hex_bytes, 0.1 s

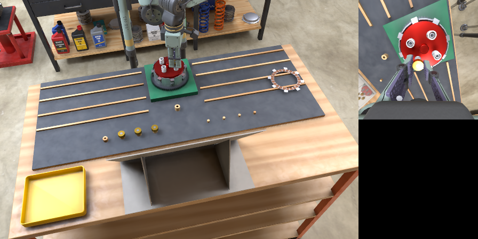R -36 784 890, 0 100 0, 15 0 99, 23. Base. Camera 926, -2 79 61, 100 3 0

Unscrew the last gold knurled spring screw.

8008008007FD805736AFC800800800
